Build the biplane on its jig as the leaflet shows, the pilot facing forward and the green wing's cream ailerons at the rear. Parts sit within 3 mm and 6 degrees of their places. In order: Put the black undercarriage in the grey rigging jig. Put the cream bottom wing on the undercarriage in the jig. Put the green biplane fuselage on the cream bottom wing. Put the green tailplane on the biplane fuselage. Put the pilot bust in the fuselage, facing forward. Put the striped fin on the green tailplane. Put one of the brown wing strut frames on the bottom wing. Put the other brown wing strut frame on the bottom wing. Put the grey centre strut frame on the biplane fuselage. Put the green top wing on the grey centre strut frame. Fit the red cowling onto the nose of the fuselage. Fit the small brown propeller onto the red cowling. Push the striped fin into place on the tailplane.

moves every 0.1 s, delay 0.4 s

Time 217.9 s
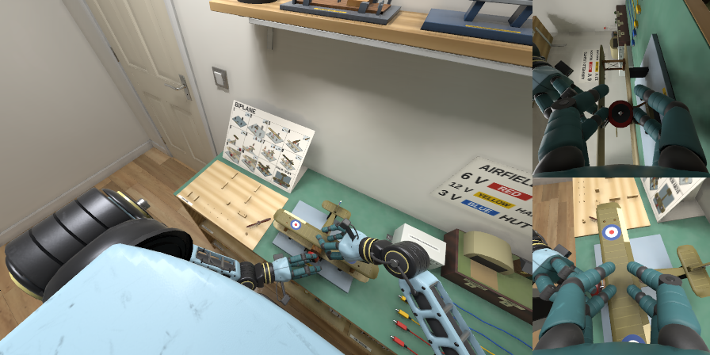C552 R547644301452574547570500572014t519485631i519515631m481516631r481485631e589609201 L539662287598506518494600503032t519524631i519476631m481476631r481524631e426611287 E533552

L501500501
R500503500m500499500 Lm500510498
hold
Rr500497500 Lr500493498
hold
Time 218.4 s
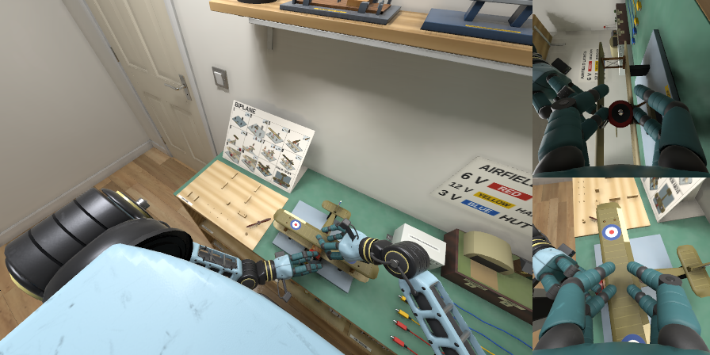C552 R547644301452574547570500572014t519485631i519515631m481516632r481485632e589609201 L540662288598506518494600503032t519524631i519476631m481475632r481524631e427611287 E533552

R499503499r500498500 Lt500506500i500494500m500504498r500499499
Lt500508500i500492500m500500498r500503499
Lm500499498r500505499
Lm500498499r500505499
Li500498500m500497499r500505500
Rm500501500r500499501 Lm500497500r500504501
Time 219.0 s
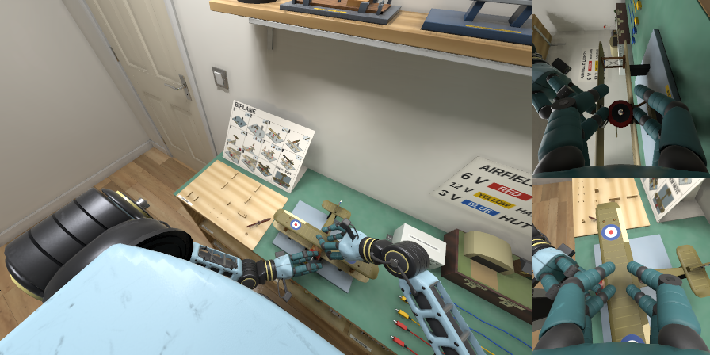C552 R547644301452574547570500572014t519485631i519515631m481515631r481484631e589609201 L540662288598506518494600503037t519527631i519474631m481475631r481524631e427611287 E533552

Lm500496501r500503501
Lm500496501
Rr500499501 L499499499
L497500495
L494500491
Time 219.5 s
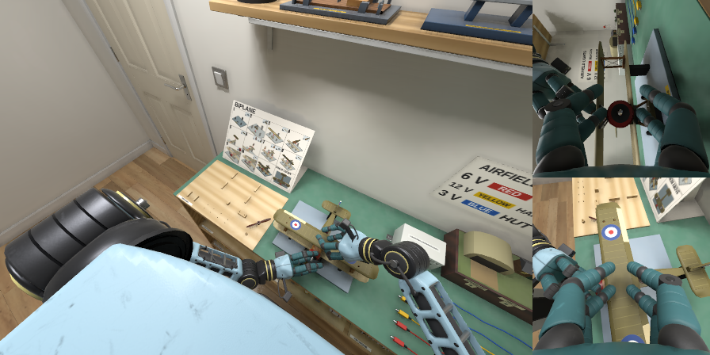C552 R547644301452574547570499572014t519485631i519515631m481515631r481484631e589609201 L540662288598506518494600503047t519532631i519468631m481471630r481531631e427611287 E533552

L490500485
Rm500499500 L487500481
L487500481
L489499484
L493499489
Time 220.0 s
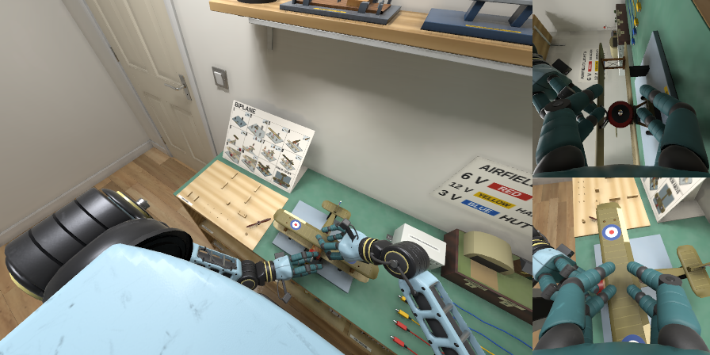C552 R547644301452574547570500572014t519485631i519515631m481516631r481485631e589609201 L539662286598506518494600503047t519532631i519468631m481468631r481532631e426611286 E533552

L496500494
hold
hold
L500500499
hold
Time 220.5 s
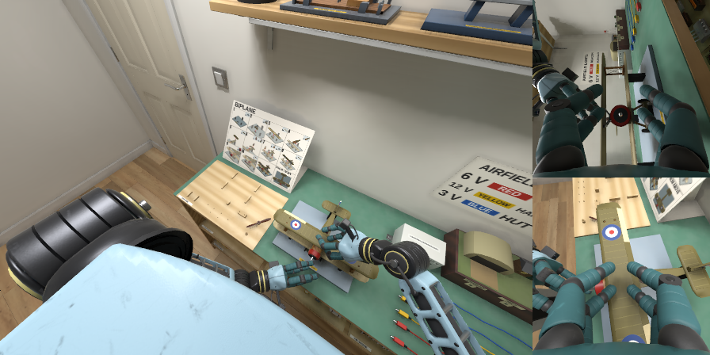C552 R547644301452574547570500572014t519485631i519515631m481516631r481485631e589609201 L534662280598506518494600503047t519532631i519468631m481468631r481532631e423610283 E533552

hold
Rm500498499
hold
hold
Rm500500501
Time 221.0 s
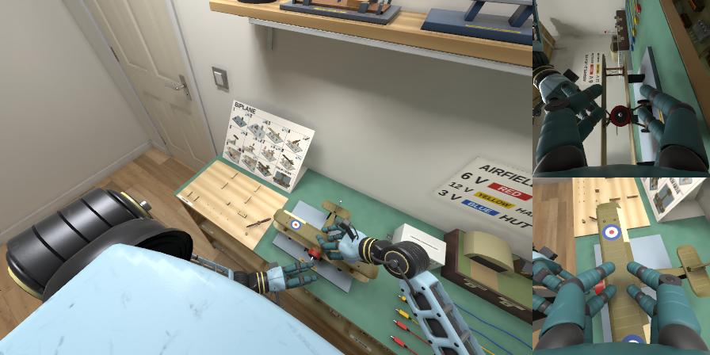C552 R547644301452574547570500572014t519485631i519515631m481516631r481485631e589609201 L534662279598506518494600503047t519532631i519468631m481468631r481532631e423610283 E533552

Rm500501501r500498501 Lt500498500i500502500m500502500r500498500
L496499497499501500500t500491500i500509500m500509500r500491500
Rm500501500 L490498494496503501500t500492499i500512498m500512498r500488498
L483495497492505501500t500495500i500505500m500505500r500495500
Rr500497501 L478491506489508502500t500495500i500504500m500504500r500495500
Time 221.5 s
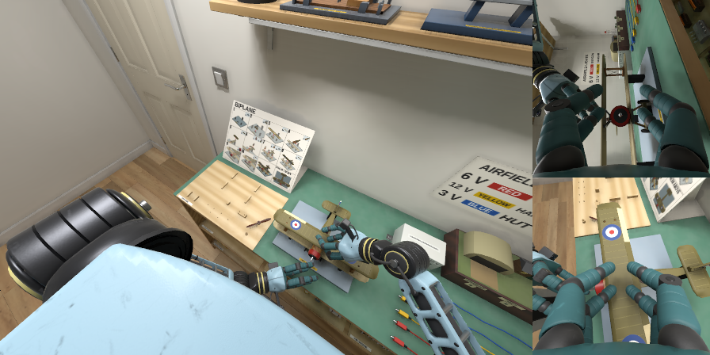C552 R547644301452574547570500572014t519485631i519515631m481514631r481485631e589609201 L534662279598506518494600503047t519532631i519468631m481468631r481532631e423610283 E533552

L476488516487510502500t500496499i500505499m500505499r500494499
Rm500502500 L476486525484511504500t500487496i500520494m500520494r500480493
L477485530482510505500t500499500i500501500m500501500r500498500
Rm500502501 L478485533480508506500i500496502m500496502r500505502
L478485533480505507500
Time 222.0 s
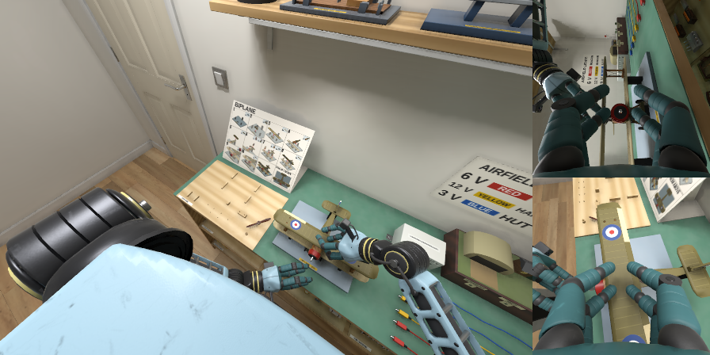C552 R547644301452574547570500572014t519485631i519515631m481514631r481485631e589609201 L528660279599509510492599494028t519522631i519478631m481477630r481522631e417604290 E533552

L479485533480502507500t500502501
L480485532480499508500
L481485531480496508500
L482486529480494509500
L482486528480493509500
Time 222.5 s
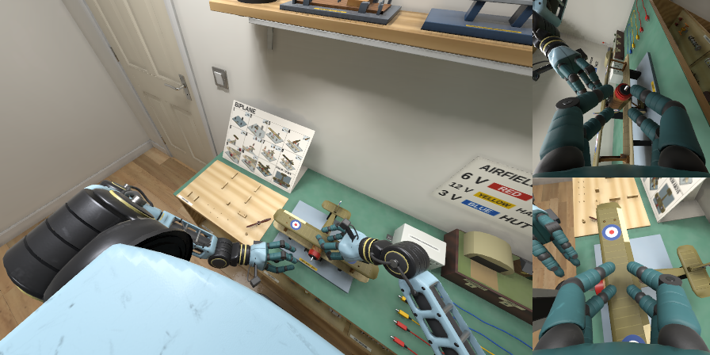C552 R547644301452574547570500572014t519485631i519515631m481515631r481485631e589609201 L518654292598518495481593468023t519520631i519481631m481481631r481519631e411588305 E533552

L482487528481492508500
L483487528481491508500
L483488527482490508500
Rm500501501 L483488526482489508500
L483491527482488507500
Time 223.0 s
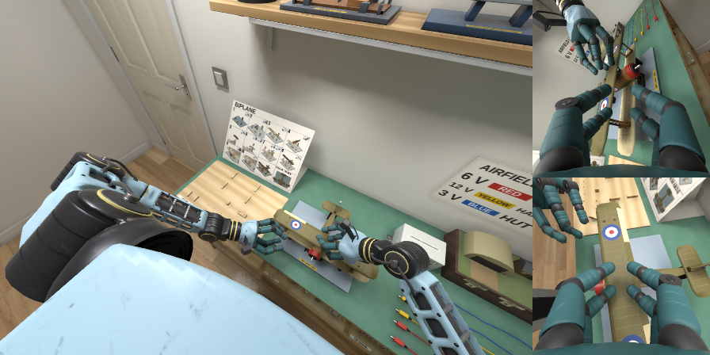C552 R547644301452574547570500572014t519485631i519515631m481515631r481485631e590609201 L510648305595530494473576441024t519520631i519480631m481480631r481521631e406574310 E533552

L483493527482488507500
L484499526482487506500
L484504525483486506500
L486511522484485505500
Rm500501500 L488516518485484505500
